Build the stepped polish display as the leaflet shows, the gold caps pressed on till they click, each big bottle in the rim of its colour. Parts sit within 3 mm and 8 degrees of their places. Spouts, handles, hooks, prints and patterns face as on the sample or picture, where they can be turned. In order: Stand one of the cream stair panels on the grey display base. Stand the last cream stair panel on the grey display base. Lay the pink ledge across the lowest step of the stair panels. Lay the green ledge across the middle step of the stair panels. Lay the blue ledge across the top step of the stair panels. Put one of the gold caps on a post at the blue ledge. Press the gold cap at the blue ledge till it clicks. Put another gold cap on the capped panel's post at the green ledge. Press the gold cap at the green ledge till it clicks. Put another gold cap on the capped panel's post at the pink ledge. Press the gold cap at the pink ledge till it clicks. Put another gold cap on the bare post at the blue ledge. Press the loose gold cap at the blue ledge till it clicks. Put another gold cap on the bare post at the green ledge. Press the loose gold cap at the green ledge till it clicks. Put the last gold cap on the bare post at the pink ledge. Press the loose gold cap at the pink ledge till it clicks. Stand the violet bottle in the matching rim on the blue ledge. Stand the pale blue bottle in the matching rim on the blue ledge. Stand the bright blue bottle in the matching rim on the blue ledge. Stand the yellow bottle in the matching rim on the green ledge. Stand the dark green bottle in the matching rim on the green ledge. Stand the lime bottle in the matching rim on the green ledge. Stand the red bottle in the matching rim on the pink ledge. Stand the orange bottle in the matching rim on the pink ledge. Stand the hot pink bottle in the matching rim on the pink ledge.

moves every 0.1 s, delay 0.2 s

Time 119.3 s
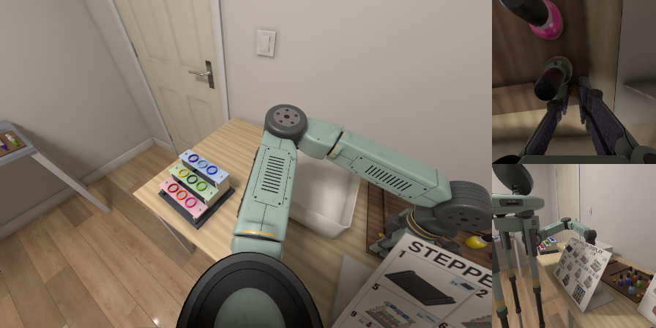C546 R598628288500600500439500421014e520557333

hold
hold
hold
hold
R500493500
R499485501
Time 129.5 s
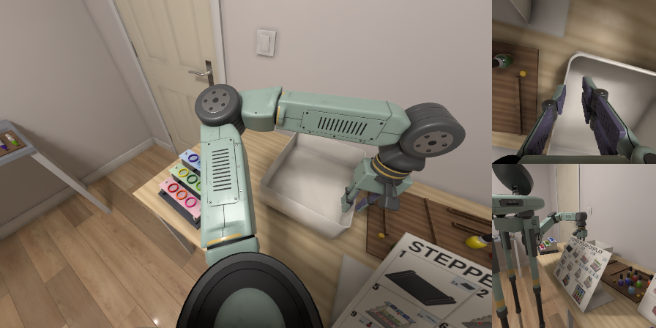C547 R576600306500600501408499539025e494546333

R548521486500513499500
R542527488500509499500
R529530492
R517530495500501499500
R508523498
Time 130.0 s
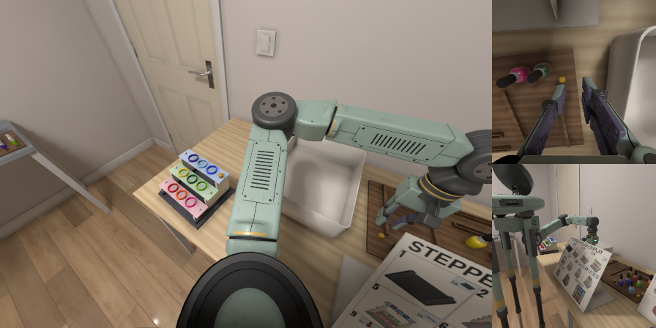C546 R601612298499600500420499560025e518552332

R503515500
R500507500
R499502500
hold
hold
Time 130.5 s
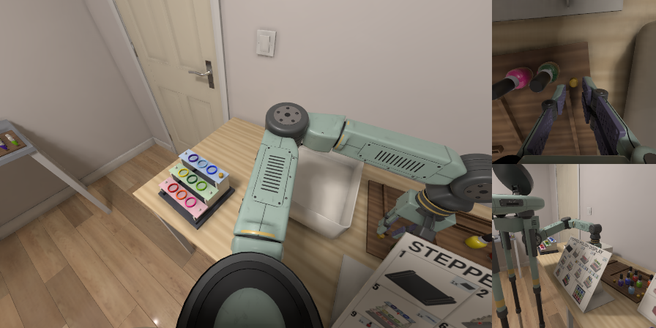C546 R603619297500600500420500560025e520555333

R500506500
R500512500
R500517500
R500519500
R500515500
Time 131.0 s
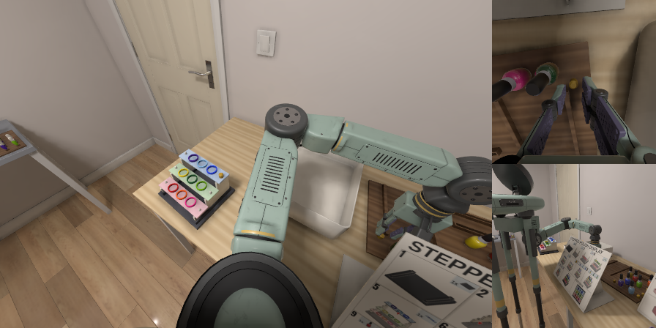C546 R603623297500600500420500560025e520557333

R500509500
R500504500
R500501500
hold
R500500500500500500475
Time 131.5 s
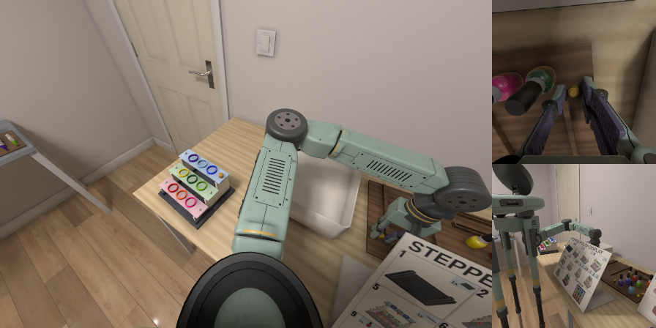C546 R603628297500600500420500560025e521560334

hold
hold
hold
hold
hold
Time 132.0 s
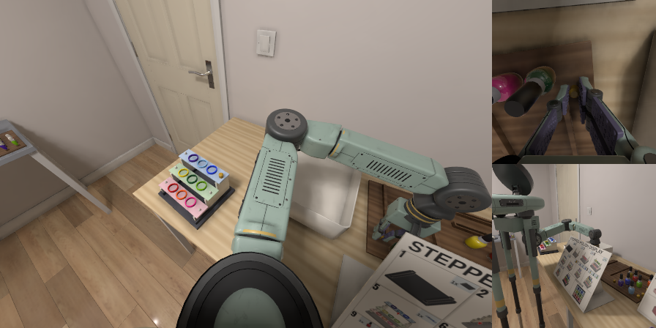C546 R603628297500600500420500560014e521560334

hold
hold
hold
hold
R500493500
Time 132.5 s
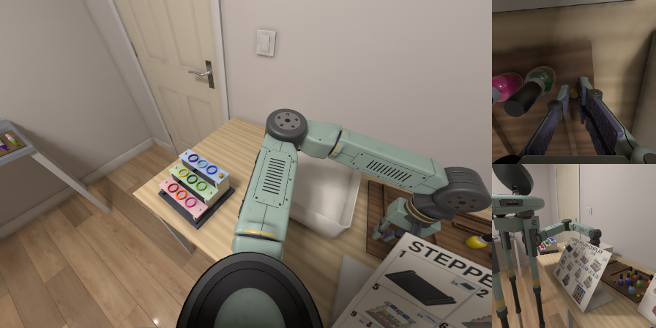C546 R603628297500600500420500560013e521560334

R498484501
R493470502
R485460503500499500500
R475456506500496500500
R465461507500492501500
R459468508499487501500
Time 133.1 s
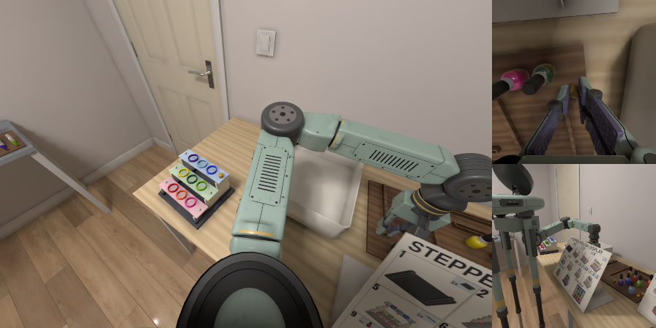C546 R599614298501600501419500559013e513552333

R456475509499483501500
R457481509499481501500
R460487508500481501500
R462490508500481501500
R463492508500481501500
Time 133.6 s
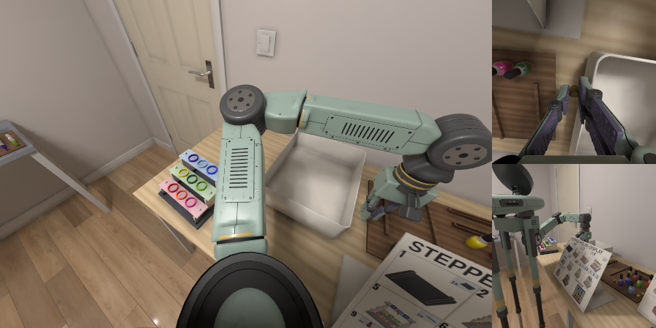C547 R576599303500600500405500532013e490544332

R465494507499481501500
R466495507499481500500e461493487
R468496506500481500500
R468496507500481501500
R469497506500481501500
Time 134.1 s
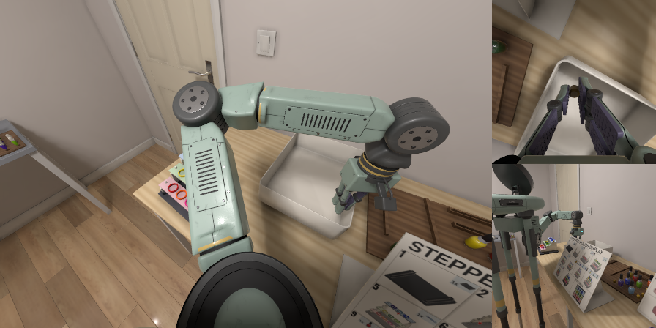C547 R559596307500600500400500501013e469541326

R470498507500481500500
R470498506500481500500
R470498506499482501500
R470499506500481501500
R470499507500481500500
